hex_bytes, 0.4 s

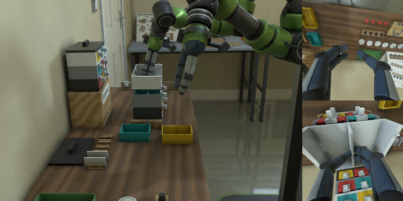R -25 338 1240, -30 95 -11, -1 -12 -99, 0, tips 0 -8 144, 12 6 146, -12 6 146. L 70 246 762, -25 97 2, -4 1 -100, 21, tips 0 20 145, 12 -19 147, -12 -19 147. Base. Camera 542, -1 35 94, 100 3 0

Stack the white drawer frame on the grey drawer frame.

8257F18A37E182A80DFFF8007F380C800800800800800800800800800800800800D3F800800800800800800800800800800800800
